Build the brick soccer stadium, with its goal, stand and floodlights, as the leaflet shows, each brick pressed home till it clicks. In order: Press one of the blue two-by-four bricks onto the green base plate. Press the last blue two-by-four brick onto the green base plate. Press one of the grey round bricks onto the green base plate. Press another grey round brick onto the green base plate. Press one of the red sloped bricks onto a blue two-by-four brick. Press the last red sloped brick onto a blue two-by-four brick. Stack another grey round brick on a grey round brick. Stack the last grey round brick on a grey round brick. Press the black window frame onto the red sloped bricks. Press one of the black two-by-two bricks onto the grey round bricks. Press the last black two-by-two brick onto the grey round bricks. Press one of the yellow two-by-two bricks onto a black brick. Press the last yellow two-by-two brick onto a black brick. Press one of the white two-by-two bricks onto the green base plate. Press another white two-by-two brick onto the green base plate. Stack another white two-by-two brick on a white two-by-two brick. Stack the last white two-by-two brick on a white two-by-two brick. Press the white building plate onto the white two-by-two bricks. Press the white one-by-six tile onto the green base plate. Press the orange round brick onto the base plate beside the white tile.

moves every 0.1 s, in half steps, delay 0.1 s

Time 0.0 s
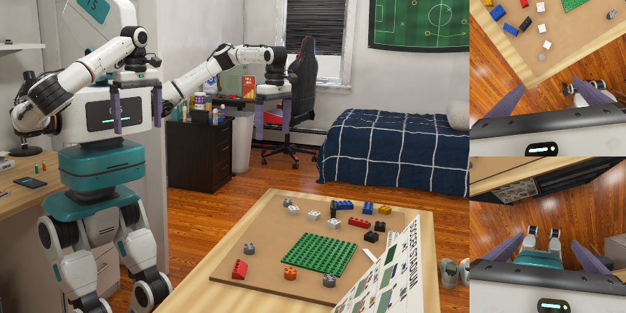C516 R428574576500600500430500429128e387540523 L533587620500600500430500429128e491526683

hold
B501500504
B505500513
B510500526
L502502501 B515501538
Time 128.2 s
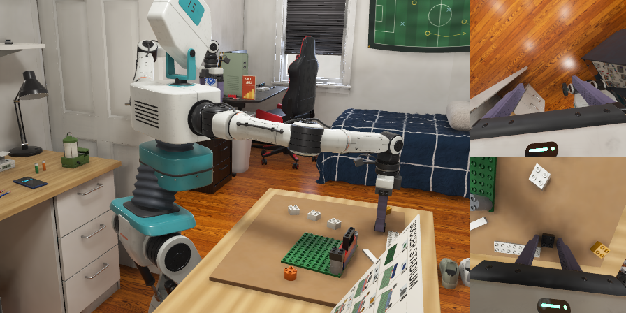C516 R614646567500600500536500593038e547568535 L472587776500600500562500421128e404525743

R500500500500500500469
hold
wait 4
R500488500
R497476497
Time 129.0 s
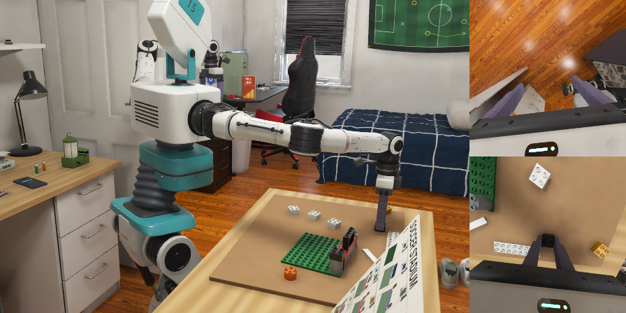C516 R614646567500600500536500593030e547568535 L472587776500600500562500421128e404525743

R480464480500502500500
R461458460500504500500
R444460444500506500500
R435462434500508500500
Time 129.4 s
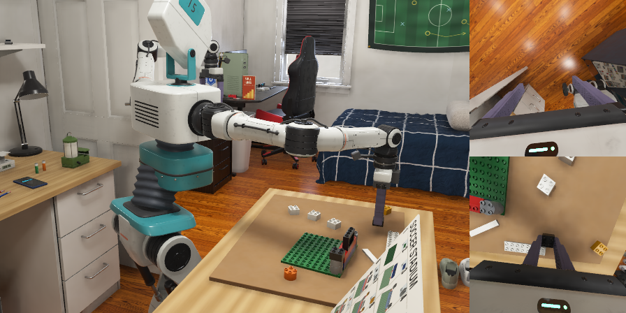C516 R610639563500600500537500593030e542568530 L472587776500600500562500421128e404525743

R430464430501508503500
R431466432501508503500e431518456
R438472437499506502500
R444478444499506502500
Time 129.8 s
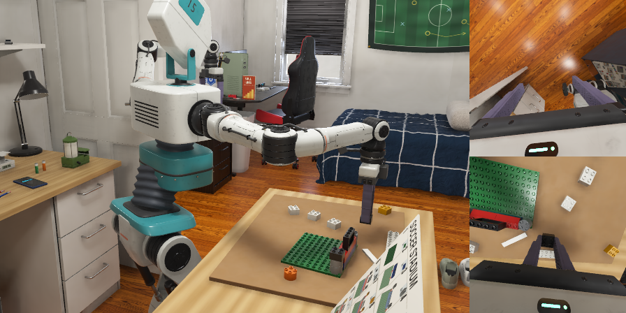C516 R595631548501600500543499590030e527570517 L472587776500600500562500421128e404525743

R451486453
R462498463499504502500
R478510479
R492518493
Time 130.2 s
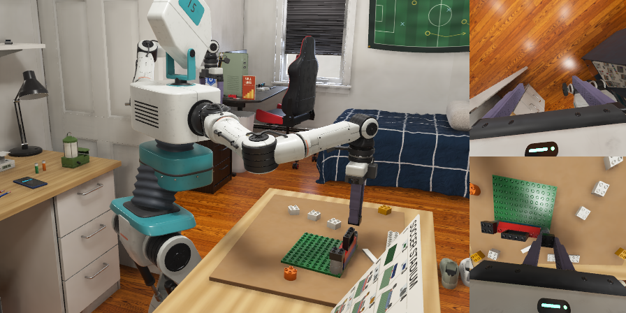C516 R585628538501600500546500589030e515573512 L472587776500600500562500421128e404525743

R500516500
R502510501
R502504501
R500502500
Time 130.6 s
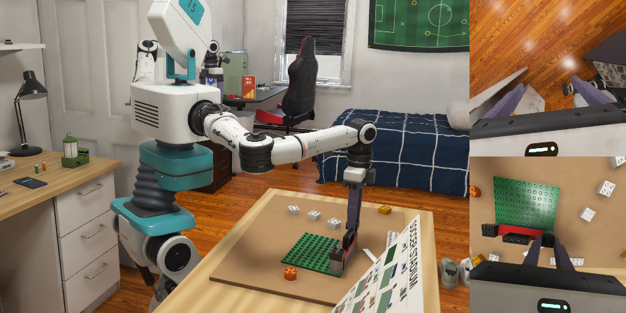C516 R584631537500600500546500589030e514573511 L472587776500600500562500421128e404525743

hold
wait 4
R500504500500502500500
R502510501
R502512501
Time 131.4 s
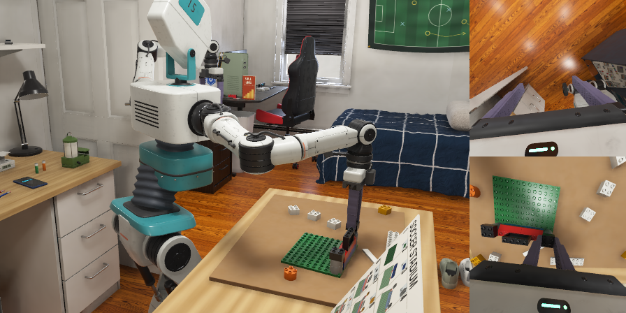C516 R584632537500600500547500588030e514573511 L472587776500600500562500421128e404525743

R500508500
R500506500e500506500
R500506500e500506500
R500508500e500502500
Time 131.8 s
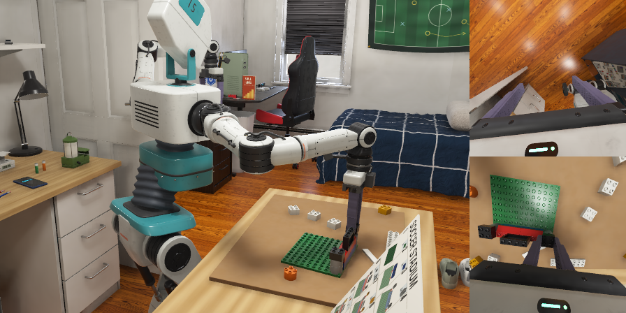C516 R584633537500600500547500588030e514573511 L472587776500600500562500421128e404525743

R500508500e500500500
R500510500e500500500
R500514500e500500500
R500518500e500500500
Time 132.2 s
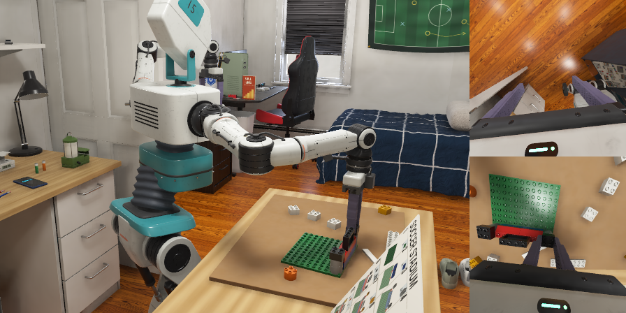C516 R584634537500600500547500588030e514573511 L472587777500600500562500421128e405526743

R500516500e500502500
R500520500e498502499
R500524500e498500499
Re498500499
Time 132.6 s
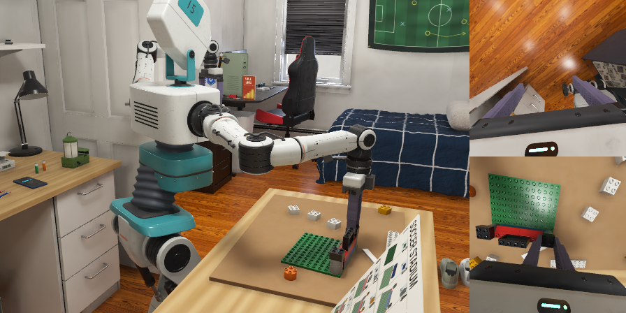C516 R584635537500600500547500588030e514573511 L471588777500600500562500421128e405526743

hold
hold
hold
R500512500
R500502500502500501512
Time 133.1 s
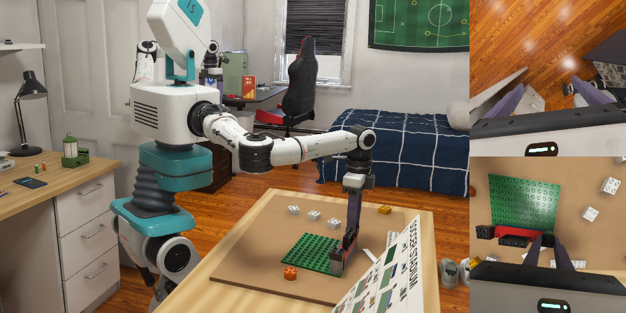C516 R584635537500600499547500588030e514573511 L471588777500600500562500421128e405526743

R500500500
hold
hold
hold
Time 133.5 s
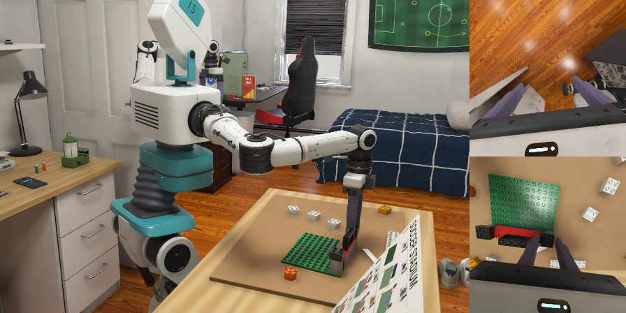C516 R584635537500600500547500588042e514573511 L472587776500600500562500421128e405526743

hold
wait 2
R500484500
R503468503500498500505
R518462528500484500500
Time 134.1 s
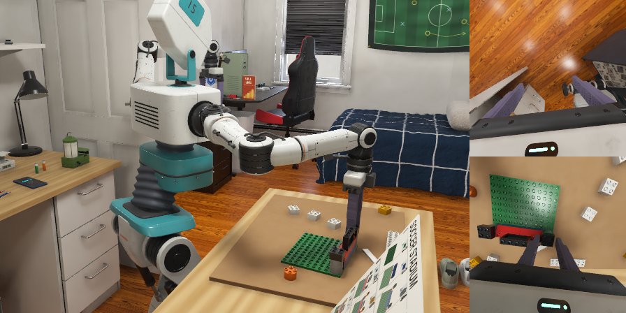C516 R584633537500600500547500588042e514573511 L472587776500600500562500421128e405526743

R538466554500468500511
R557482578497456501500
R566498594497450501507
R570506600500448500500
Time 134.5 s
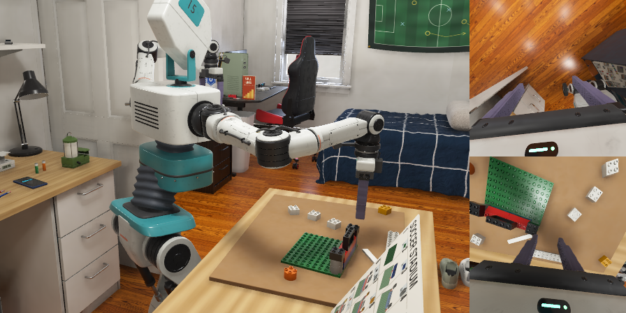C516 R593627550499600499523501597058e524570516 L472587776500600500562500421128e405526743

R571506598501450498500
R571506598501450498500e577482575
R570508600501448498500e573478582
R572508601501448498500e567480590
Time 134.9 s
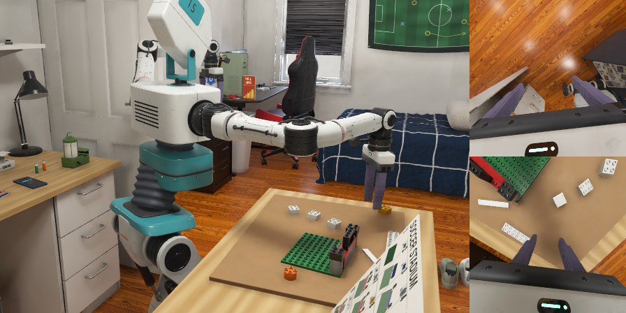C516 R609628572499600499484500599058e543567531 L472587776500600500562500421128e404525743

R571508598501450498500
R565508590501454498500
R558514581501458498500
R546526561501464498500
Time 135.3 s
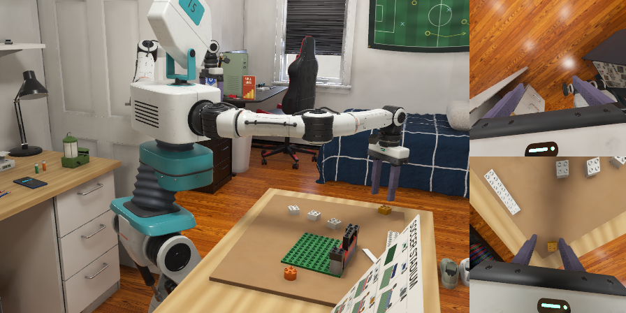C516 R623631593499600500450500586058e558564553 L472587776500600500562500421128e404525743

R532534541501472498500
R518532519501484496500
R507526505
R501516498
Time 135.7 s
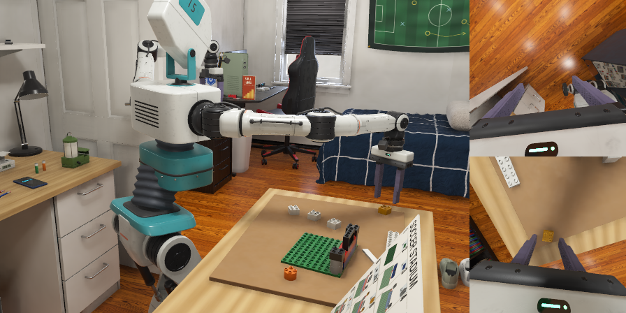C516 R629637601500600500435500576058e562566566 L472587776500600500562500421128e404525743

R501510498
hold
hold
hold
R499512502
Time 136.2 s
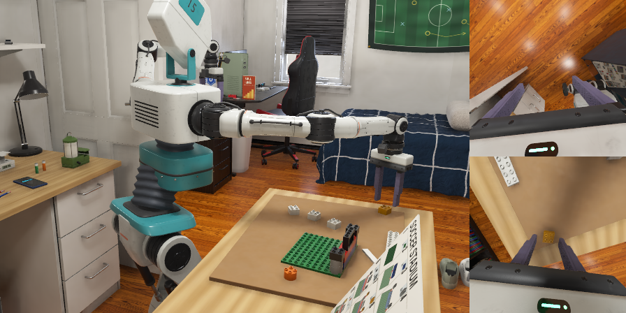C516 R629639600500600500435500576058e562567566 L472587776500600500562500421128e404525743

R499524504500498500490
R499528504
R499526502
R500520500
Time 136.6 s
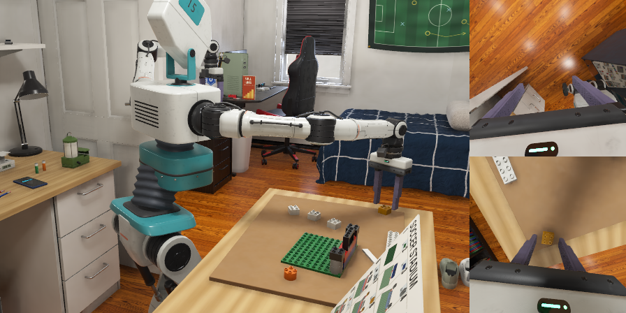C516 R629643601500600500435500576049e562569566 L472587776500600500562500421128e404525743

R501514498
hold
R500502500
R500500500500500500460
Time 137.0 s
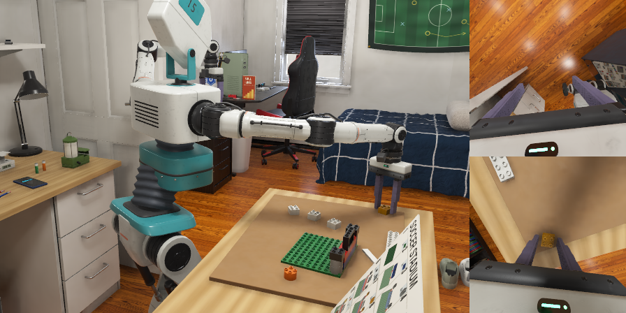C516 R629646601500600500435500576048e562570566 L472587776500600500562500421128e404525743

R500500500500500500460
R500500500500500500460
hold
hold
R500500500500500500469
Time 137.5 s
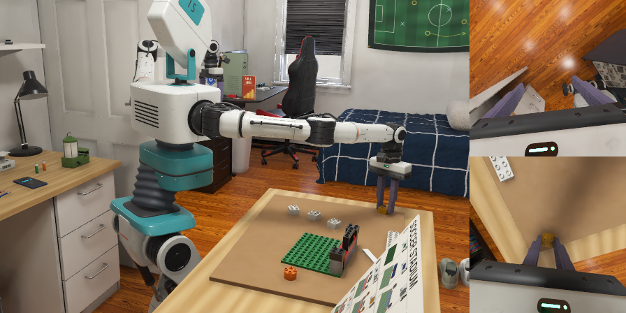C516 R629646601500600500435500576031e562570566 L472587776500600500562500421128e404525743

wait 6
R500488500
R498476495
R480466472500496500500
R458462445499490502500
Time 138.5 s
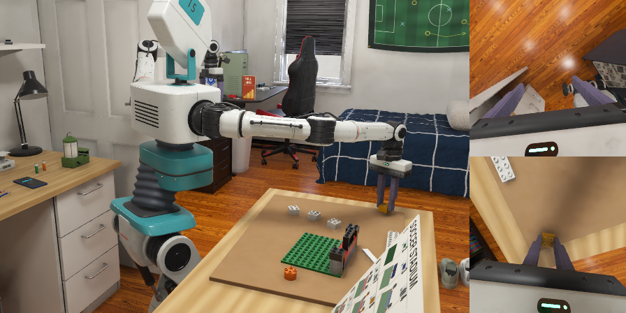C516 R629644600501600500435500576030e562569566 L472587776500600500562500421128e404525743

R444462420499486502500
R435466409501484503500
R431468403501482503500
R431468403499484502500
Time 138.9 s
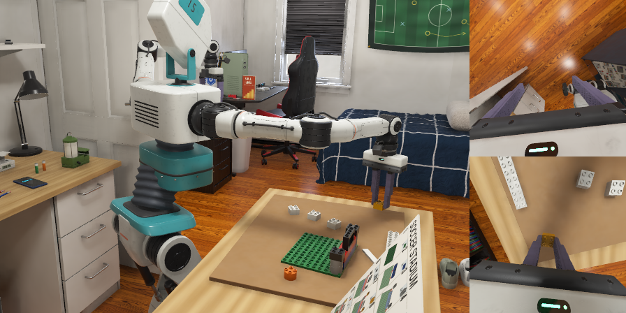C516 R618636585501600500428501569030e554567545 L472587776500600500562500421128e404525743

R431470403499484502500
R431470403499484502500
R429470402499484502500
R431470403499484504500e423518442 Le502500501
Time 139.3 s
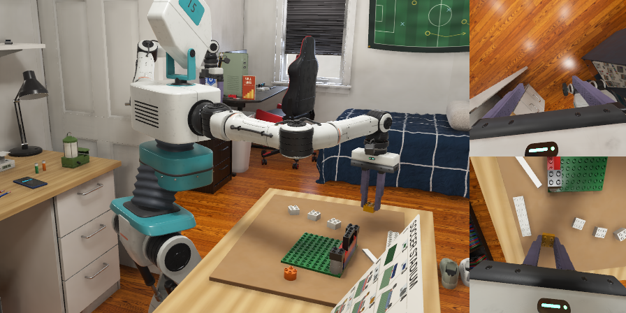C516 R603629564501600500420501560030e538568525 L472587776500600500562500421128e404525743

R437474409501484504500
R444480420501486503500
R452490432499488502500
R462500446497490501500
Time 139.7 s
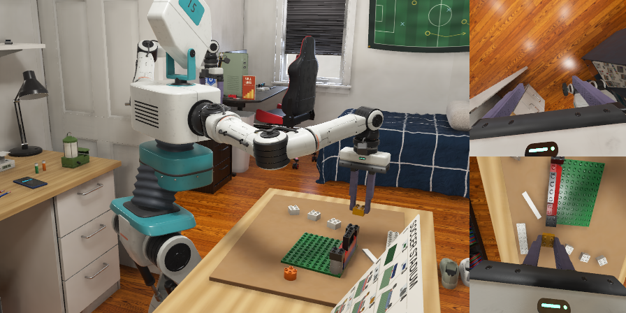C516 R589623544501600501414500550030e521571515 L472587776500600500562500421128e404525743

R479512469
R493520489
R500516500e496506499
R500508500e498506499
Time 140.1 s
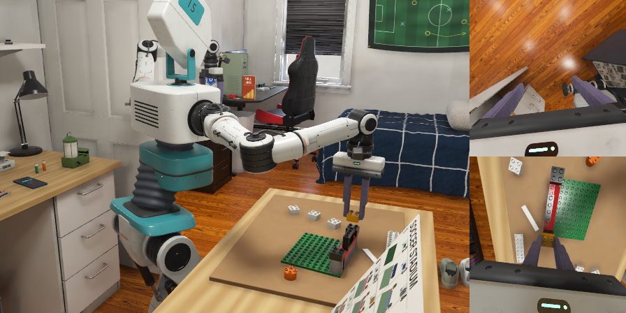C516 R584625537500600500411500546030e515572512 L472587776500600500562500421128e404525743

R500504500e498502499
Re498500499
hold
hold
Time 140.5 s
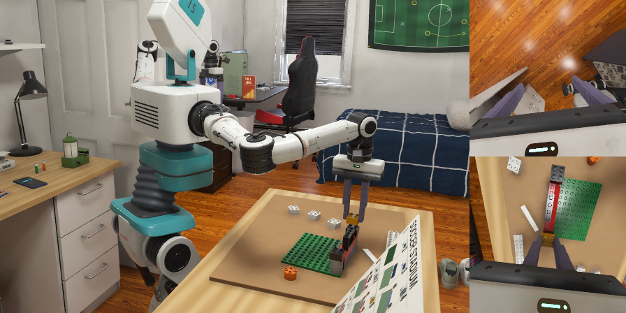C516 R584627537500600500411500547030e515573512 L472587776500600500562500421128e405525743

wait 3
R501504503
R501510503
R499512502
R500508500
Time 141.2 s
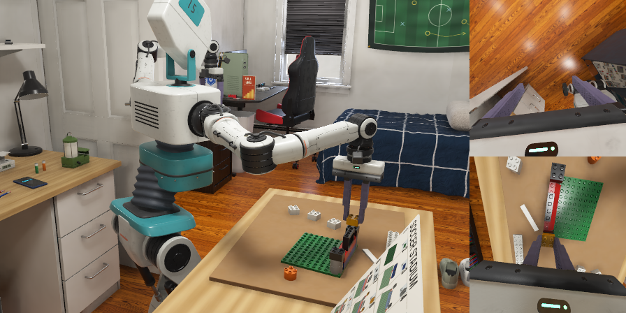C516 R584628537500600499412500547030e515573512 L472587776500600500562500421128e405525743

R500506500
R500506500
R500508500
R500508500
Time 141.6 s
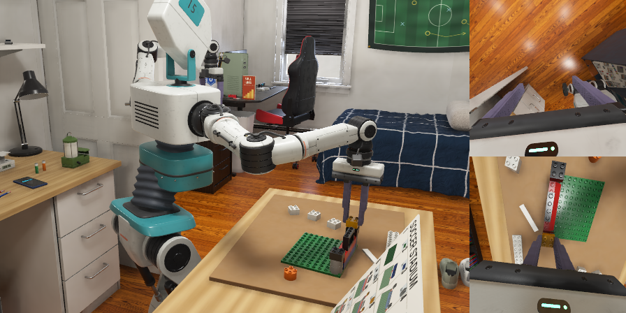C516 R584629538500600499412500547030e514573512 L472587776500600500562500421128e405525743

R500512500
R500516500
R500520500
R500524500
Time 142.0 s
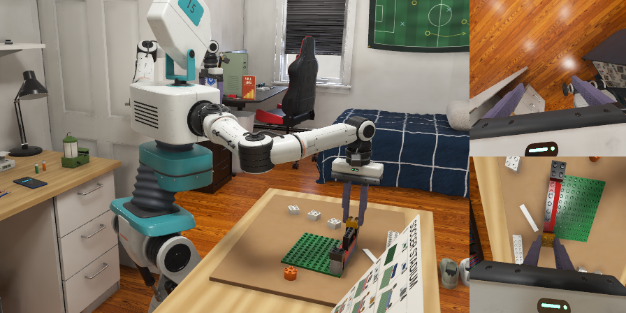C516 R584629538501600499412502547030e514573511 L471587777500600500562500421128e405525743

R500520500
R500522500
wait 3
R500512500
R500502500502500501512
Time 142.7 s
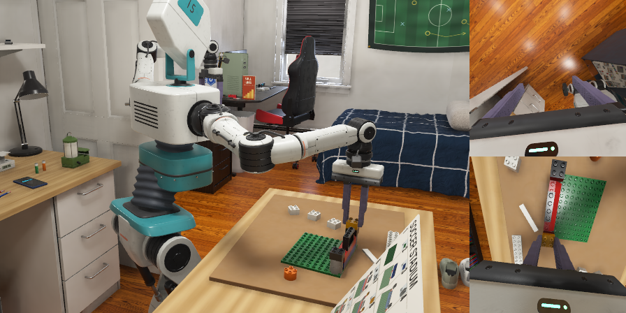C516 R584630538501600499412501547030e514572512 L471588777500600500562500421128e405525743

R500500500
hold
hold
hold
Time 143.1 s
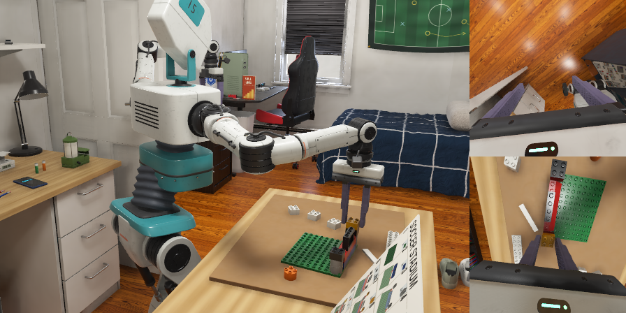C516 R584630538500600500411500547042e514573511 L472587776500600500562500421128e405526743

hold
R500484500
R501468498497496501508
R510464491492480504500
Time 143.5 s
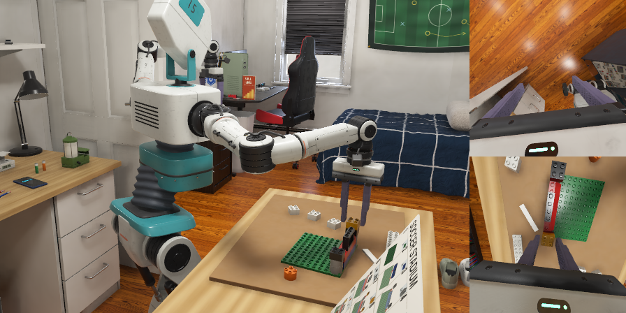C516 R584629537500600500412500547042e514572511 L472587776500600500562500421128e405525743

R521472482485462505508e535494515
R530484475478452507500e542492519
R536496471475452506500e538488518
R537504469478452503500e525490513
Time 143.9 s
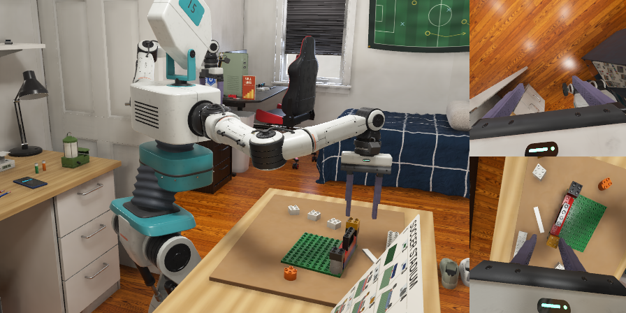C516 R589623533498599488402500519058e521571514 L472587776500600500562500421128e405525743

R535508468483452500500e514496507
R537508469492452499500e505502504
R535510468496452499500
R534508472498456499500
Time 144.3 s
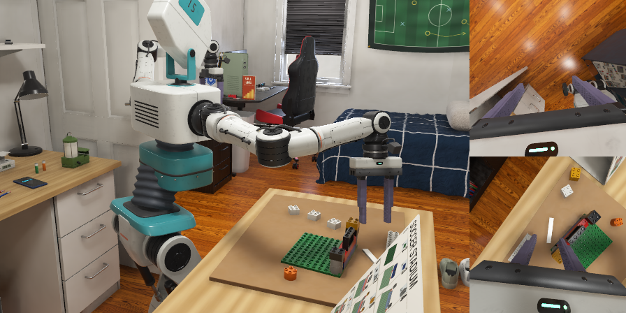C516 R597624526504597478401500483058e525570516 L472587776500600500562500421128e404525743

R528508474500462500500
R518504485500476500500
hold
hold
